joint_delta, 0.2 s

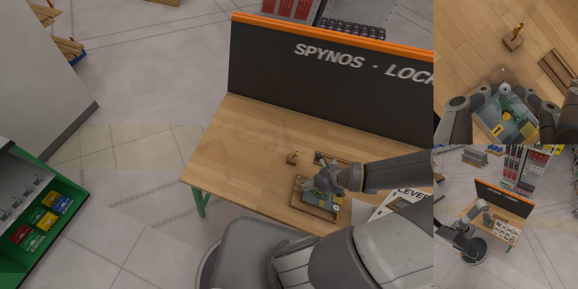R joints 55 36 28 140 -37 -5 54, 444 -108 929, 32 17 -93, 66 -75 9, 33, tips 0 -29 176, 30 125 157, 0 27 178, -30 125 157. Torso joints 880. Base. Head 17 58. Camera 6 176 1735, 51 16 -84, 29 -96 0

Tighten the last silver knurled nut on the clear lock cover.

R436487488470418599403499t500500500i500499500m500500500r500500500
